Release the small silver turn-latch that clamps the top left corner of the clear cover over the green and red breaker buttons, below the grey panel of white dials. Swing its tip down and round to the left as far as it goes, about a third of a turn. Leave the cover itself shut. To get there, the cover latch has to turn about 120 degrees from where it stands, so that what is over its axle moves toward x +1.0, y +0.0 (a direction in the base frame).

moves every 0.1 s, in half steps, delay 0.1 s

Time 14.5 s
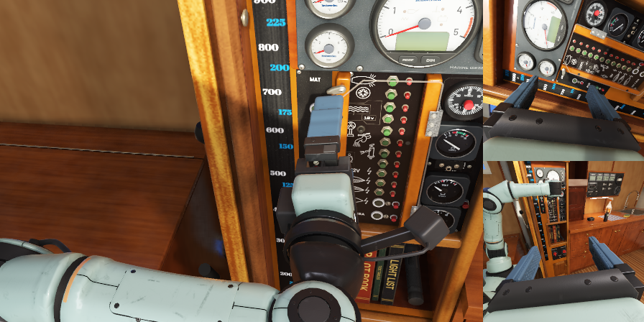C542 R459611210555510583583485447094e366607206 L516584349523500597514599497094e431594314

done
